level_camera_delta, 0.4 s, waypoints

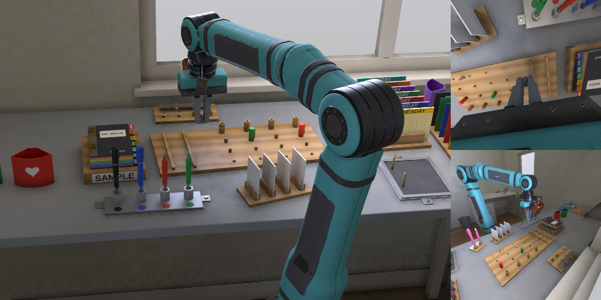R -28 893 1605, 1 100 1, -97 1 -24, 10. Camera 1047, 2 52 85, 100 -3 0

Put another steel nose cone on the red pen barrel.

R424464369498455501490
